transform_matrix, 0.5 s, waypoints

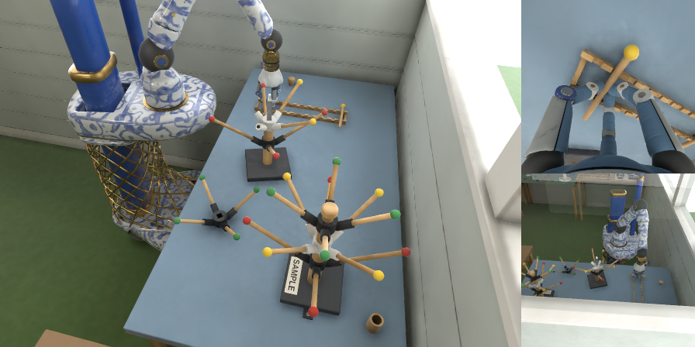R 431 103 23, 1 0 -100, 99 -16 1, 4, tips 0 -15 146, 5 6 145, -6 5 144. Base. Camera 469 -1070 819, -4 70 -71, 100 7 1
matrix: 0.163 0.987 0.008 0.431 0.987 -0.163 -0.001 0.103 0.000 0.009 -1.000 0.023; gripper: 0.004; thumb: 0.000 -0.015 0.146; index: 0.005 0.006 0.145; middle: -0.006 0.005 0.144
base: 0.000 0.000 0.000

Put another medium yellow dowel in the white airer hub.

matrix: -0.390 0.920 0.039 0.415 0.909 0.392 -0.145 0.047 -0.149 -0.022 -0.989 0.150; gripper: 0.001; thumb: 0.000 0.003 0.136; index: -0.010 -0.007 0.133; middle: 0.009 -0.006 0.133
